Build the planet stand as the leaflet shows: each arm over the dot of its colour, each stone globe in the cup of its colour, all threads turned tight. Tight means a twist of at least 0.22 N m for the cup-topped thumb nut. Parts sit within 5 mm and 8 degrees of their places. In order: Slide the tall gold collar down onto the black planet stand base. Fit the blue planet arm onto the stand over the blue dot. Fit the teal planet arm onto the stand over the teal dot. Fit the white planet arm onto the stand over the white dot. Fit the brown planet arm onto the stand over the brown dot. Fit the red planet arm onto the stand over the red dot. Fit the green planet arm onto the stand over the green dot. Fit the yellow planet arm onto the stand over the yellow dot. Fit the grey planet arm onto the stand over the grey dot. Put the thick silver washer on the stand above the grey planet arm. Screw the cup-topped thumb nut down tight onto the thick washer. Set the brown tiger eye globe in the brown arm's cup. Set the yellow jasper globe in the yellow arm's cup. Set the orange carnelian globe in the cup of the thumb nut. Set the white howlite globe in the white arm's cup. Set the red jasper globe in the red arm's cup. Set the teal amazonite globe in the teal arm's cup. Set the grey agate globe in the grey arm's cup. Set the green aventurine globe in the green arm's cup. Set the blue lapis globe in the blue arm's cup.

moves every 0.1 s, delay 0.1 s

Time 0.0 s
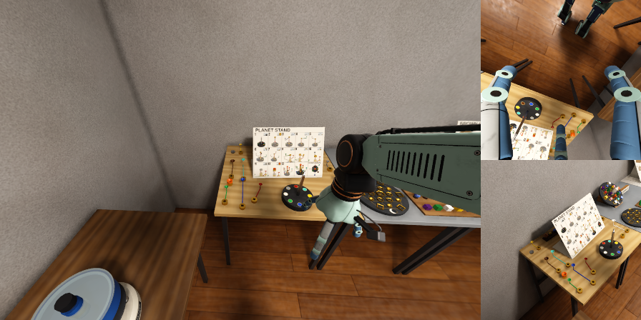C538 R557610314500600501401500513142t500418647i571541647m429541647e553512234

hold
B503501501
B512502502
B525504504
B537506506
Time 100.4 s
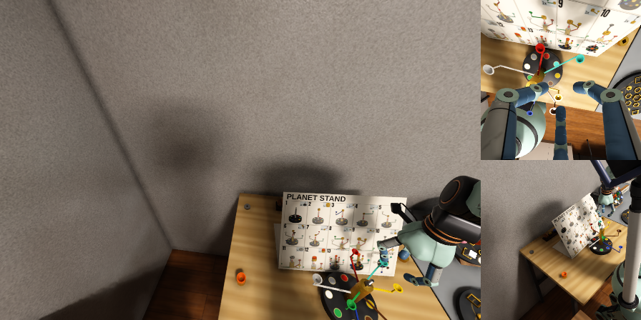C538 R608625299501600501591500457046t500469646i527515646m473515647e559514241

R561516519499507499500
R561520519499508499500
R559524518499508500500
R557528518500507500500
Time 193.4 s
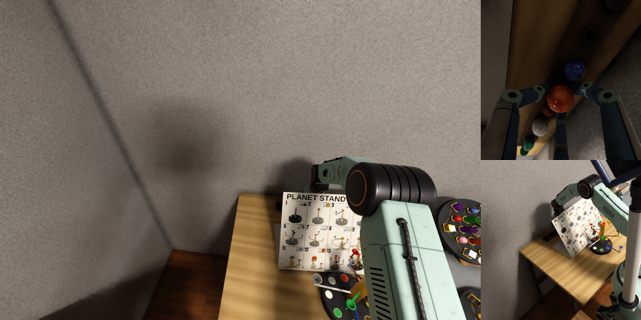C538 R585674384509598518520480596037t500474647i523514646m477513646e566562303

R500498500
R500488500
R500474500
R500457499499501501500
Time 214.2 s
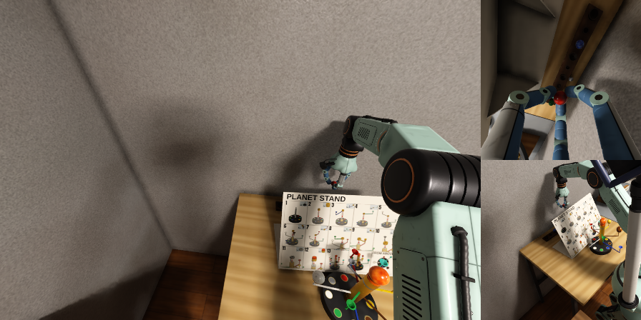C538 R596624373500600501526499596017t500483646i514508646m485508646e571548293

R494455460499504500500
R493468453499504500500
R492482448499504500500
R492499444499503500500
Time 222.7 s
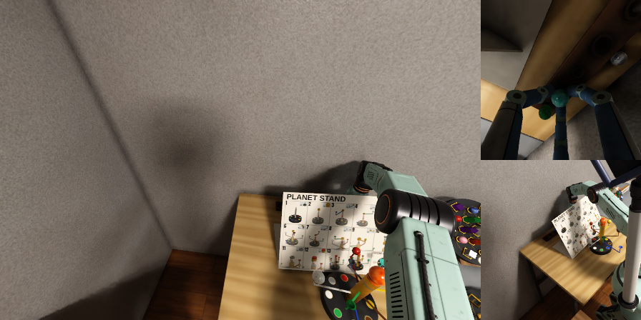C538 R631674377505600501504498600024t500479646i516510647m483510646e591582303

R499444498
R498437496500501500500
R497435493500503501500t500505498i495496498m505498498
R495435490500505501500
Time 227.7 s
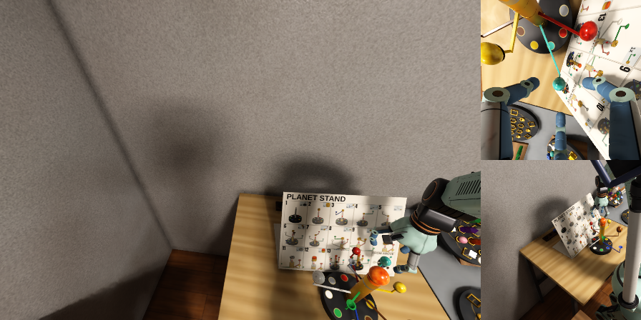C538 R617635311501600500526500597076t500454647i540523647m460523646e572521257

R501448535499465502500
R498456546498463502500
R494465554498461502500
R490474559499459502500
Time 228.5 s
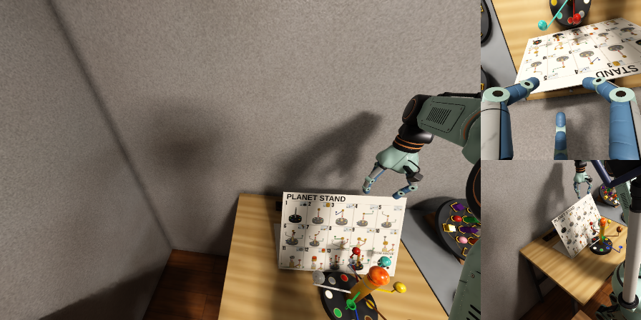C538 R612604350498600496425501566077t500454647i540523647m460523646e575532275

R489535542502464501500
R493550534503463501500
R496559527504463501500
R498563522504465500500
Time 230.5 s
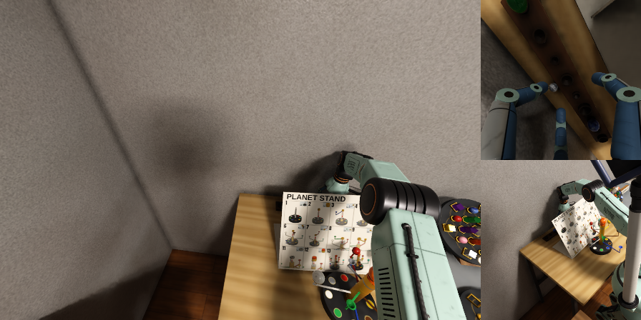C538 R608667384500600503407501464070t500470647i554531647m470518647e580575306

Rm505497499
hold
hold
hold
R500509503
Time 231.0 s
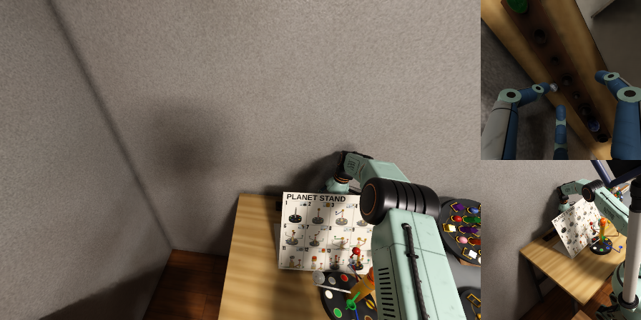C538 R608667384500600503407501464067t500472647i558533647m475514646e580575306

R500517506
R500521507
R499519506
R499516503
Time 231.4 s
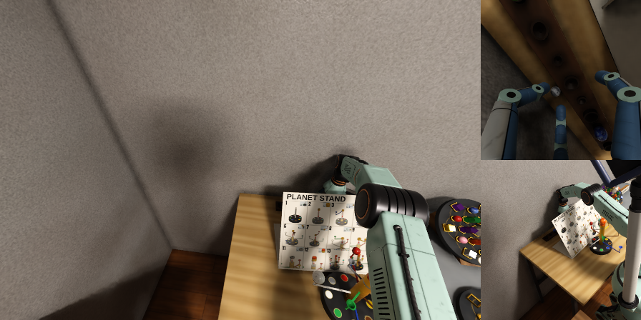C538 R608674386500600503407501464067t500472647i558533647m475514646e580581307

R500511501
R500507501
R500504501
hold
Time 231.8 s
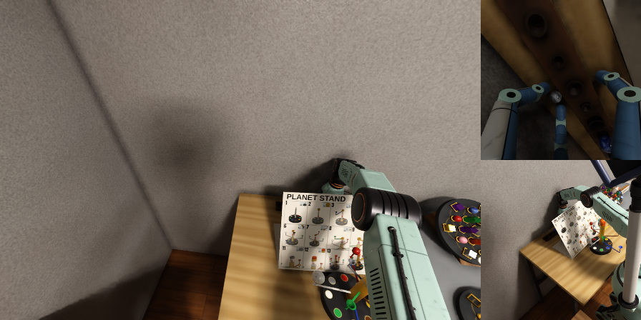C538 R608679387500600503407501464067t500472647i558533647m475514646e581586309

hold
hold
Rt500502501m501499501
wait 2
Rt500502501m502499501
Rt500502500
Rt500503500
Rt500504500m502499500
Rt500503500m503499500
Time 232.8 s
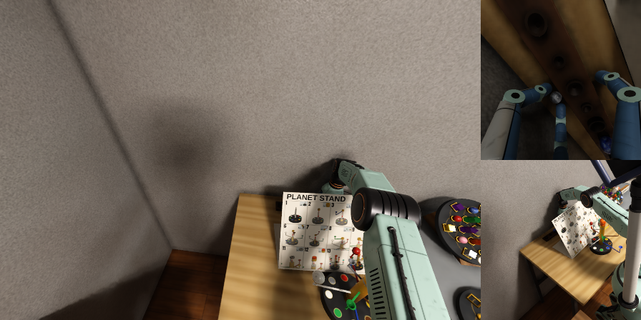C538 R608679387500600503407501464063t500475648i558533647m477513648e581586309

Rt500504500
Rt500504499m503499500
Rt500504499m503498499
Rt500503499m503498499
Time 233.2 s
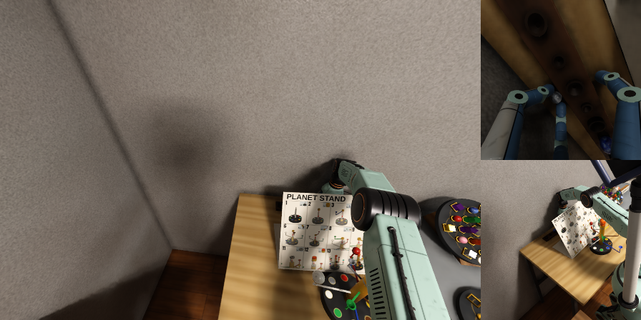C538 R608679387500600503407501464058t500480648i558533647m480512648e581586309

Rm503498499
hold
Rt500502500m501499500
hold
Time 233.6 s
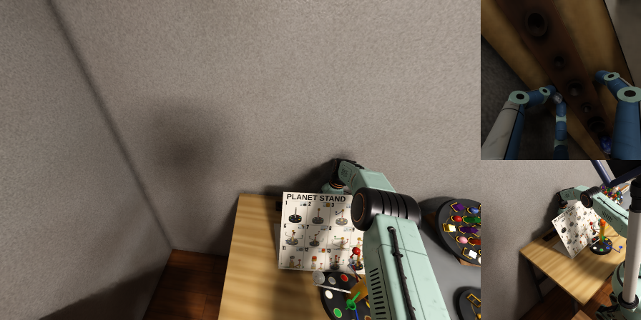C538 R608679387500600503407501464055t500482647i558533647m482511647e581586309

hold
Rt500503500
hold
hold
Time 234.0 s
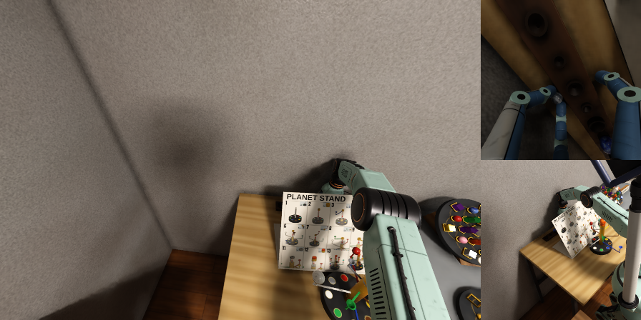C538 R608679387500600503407501464055t500483647i558533647m482511648e581586309

hold
hold
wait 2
R500498500
R500494500
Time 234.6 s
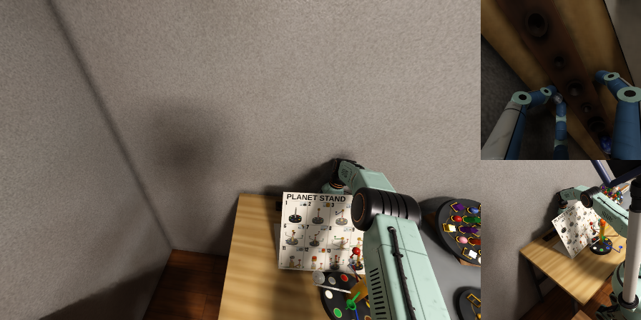C538 R608679387500600503407501464054t500483648i558533647m481511648e581586309

R501490499
R503487498
R509488492
R515490485
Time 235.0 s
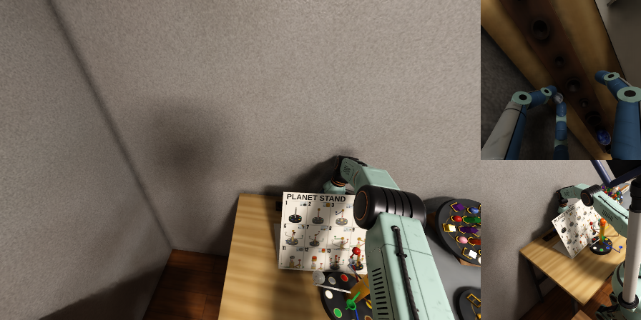C538 R609674386500600503407501463054t500484648i558533647m481511648e581583308

R520494480
R522498479
R518501484
R511503490
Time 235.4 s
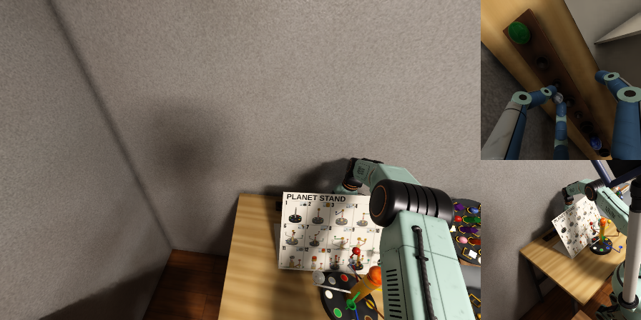C538 R617672378500600503407501464054t500484648i558533647m481511648e585575304

hold
R501500499
R500500500
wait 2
R500503500
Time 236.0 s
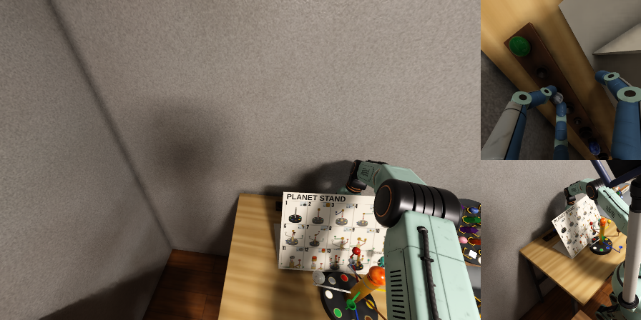C538 R619673376500600503407501464054t500484648i558533647m481511648e586574303

R501505501
R501505501
R500504500
hold
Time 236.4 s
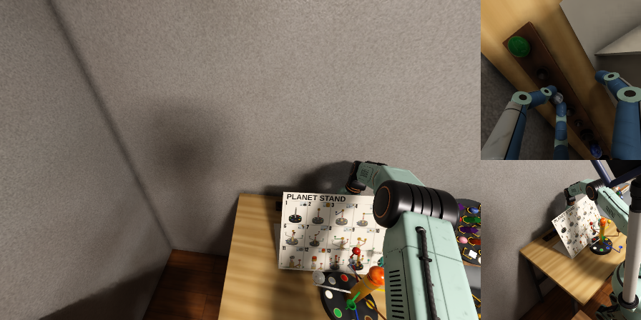C538 R620675376500600503407501464054t500484648i558533647m481511648e586575303

hold
hold
Rt500503499i490494500m503498499
hold
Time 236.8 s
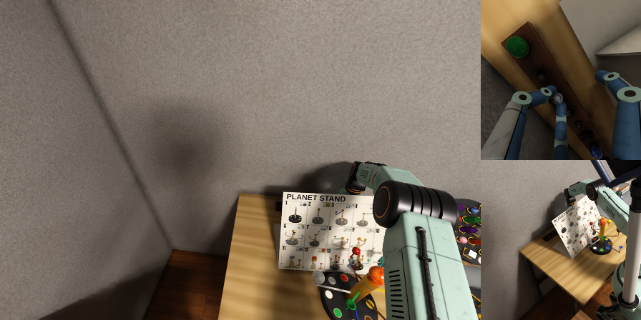C538 R619675376500600503407501464054t500484648i558533647m482511648e586575303

Ri490495500
Ri490495500
Ri490494500
Ri490494500
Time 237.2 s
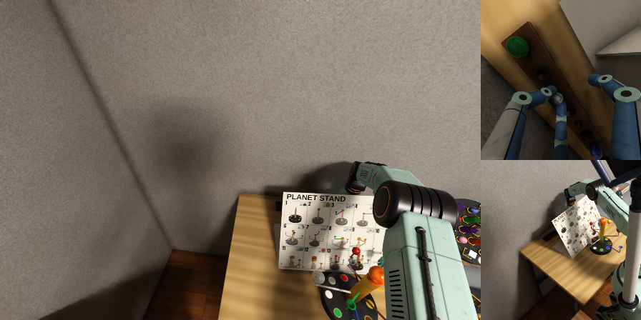C538 R619675376500600503407501464045t500484648i547527647m482511648e586575303

Ri490494500
Ri490494500
Ri489494500
Ri489494500
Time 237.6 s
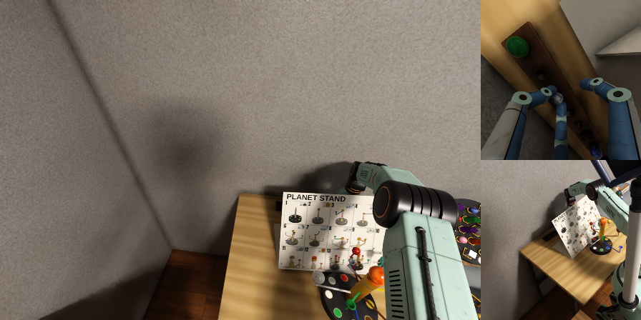C538 R619675376500600503407501464036t500484648i535520647m482511648e586575303

Ri489493500
Rt500507497i496497498m508495496
Rt500513494i490494495m516490492
Rt500514493i491495495m517489491
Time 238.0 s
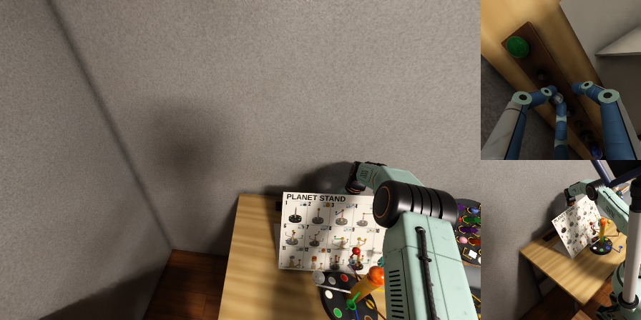C538 R619675376500600503407501464027t500484648i524513647m482511648e586575303

Rt500510496i496498498m512490494
Rt500505498i506503502m504490497
Rt500503499i509505503m501490498
R501500501t500502499i503502501m501495499
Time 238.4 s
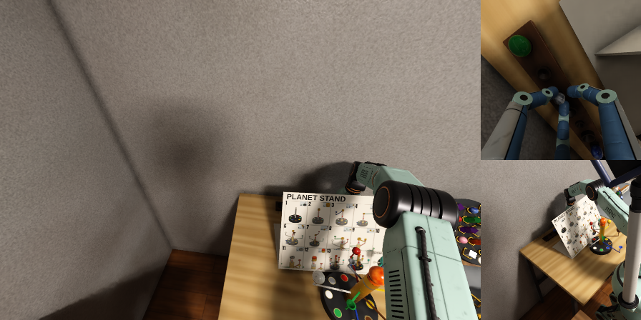C538 R619675376500600503407501464020t500486647i518510643m486514647e586575303

R501500502t500501499i495497498m501501500
R501501502t500499499i495497498m500503500
Rt500497499i499499498m498503499
R500500501t500488500i505503501m493502500
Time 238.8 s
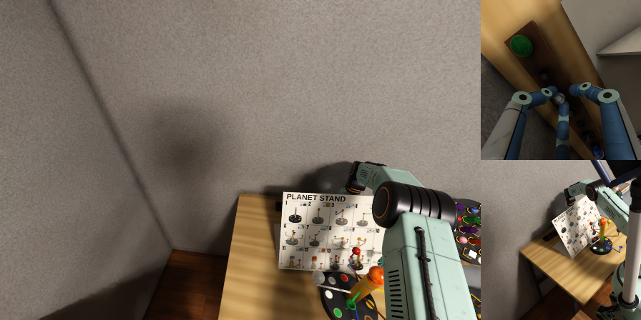C538 R620675377500600503407501464023t500485647i519511643m485515647e587576304

Rt500488500i506503502m492500499
Rt500492500i503502503m494498500
Rt500498500i499500502m497497500
hold
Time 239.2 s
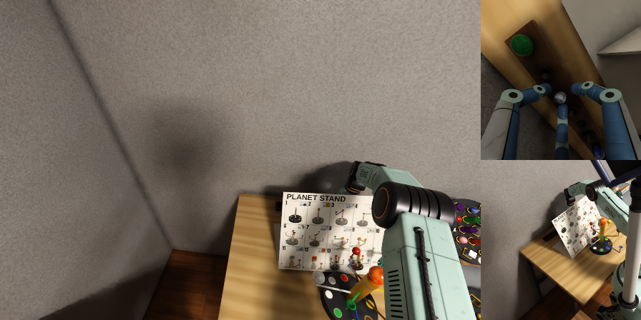C538 R620675377500600503407501464038t500473647i524513645m478515647e587577304

R500501501t500504500i498499501m502497500
R498502502t500501500m501499500
R498502502t500506498i495497498m508495497
R499502501t500501500i498499500m502499500
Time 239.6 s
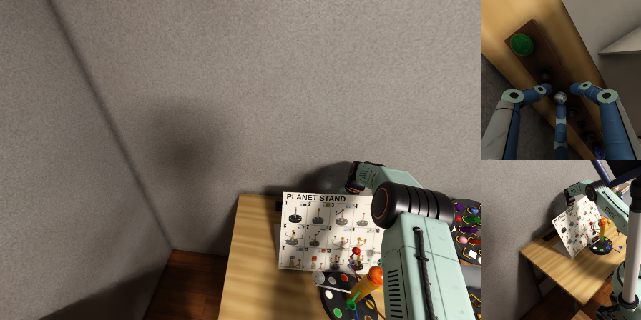C538 R619676378500600503407501464034t500476647i522513646m478513647e586577304

R500502500t500505499i494497498m506496498
Rt500508497i490494496m510494496
Rt500499501i501500501m498501501
hold
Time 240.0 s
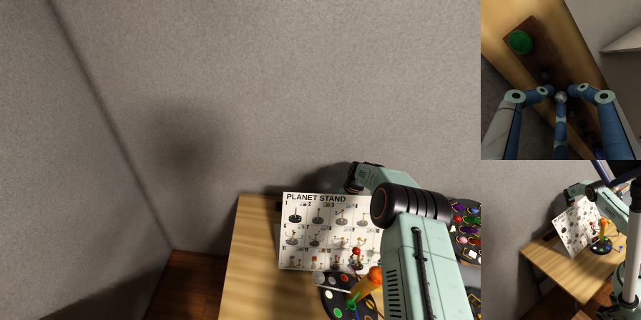C538 R619676378500600503407501464022t500481645i516510645m485509645e586578304

Rt500494502i506504503m493504503
Rt500501500i500500501m500500501
Rt500505500i496498500m504498500
hold
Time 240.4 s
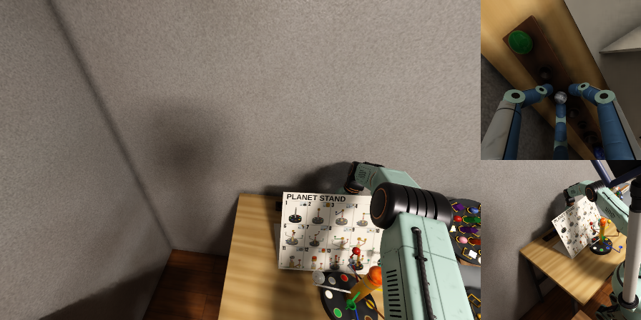C538 R619676378500600503407501464030t500477647i520511647m480511647e586578304

Rt500505500i496498500m505497500
Rt500502500i498499500m502499500
Rt500503498i496498498m505497497
Rm504497497
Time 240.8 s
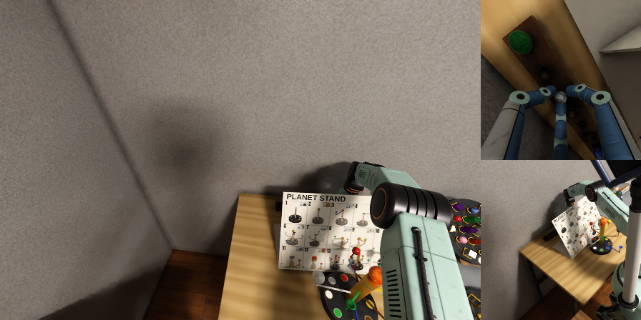C538 R619676378500600503407501464019t500483647i515509647m485509647e586578304

Rt500504499i496498499m505497498
Ri497498499m504498499
hold
hold
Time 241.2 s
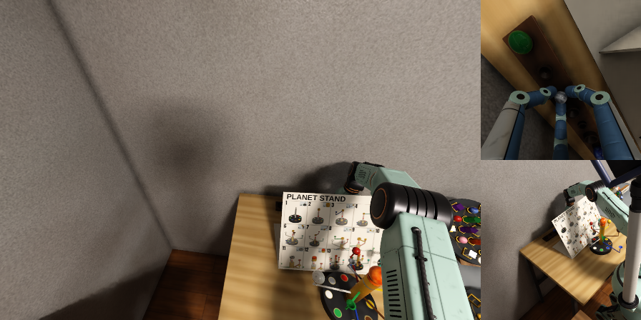C538 R619676378500600503407501464017t500484646i514508646m486508646e586578304

R500487500m504497498
R500471500
R499454499
R498442498499500500500
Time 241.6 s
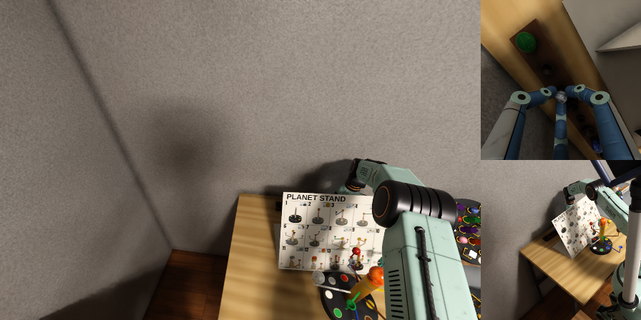C538 R619670378500600503407501464016t500484647i514508646m486508647e586574303

R497436496498503500500
R496434493498507500500t500503498i496498498
R494434489498508500500t500504498m505496498
R492437485498509500500i495497498
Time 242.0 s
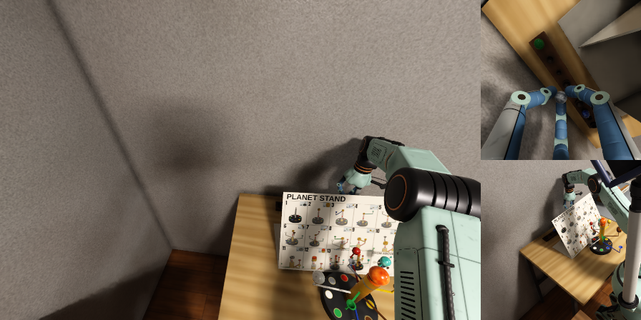C538 R618643376501600502405501468016t500484647i514508646m486508647e583561298

R489439480498510500500
R485443473498510500500
R480452463498510500500
R476463454499510500500
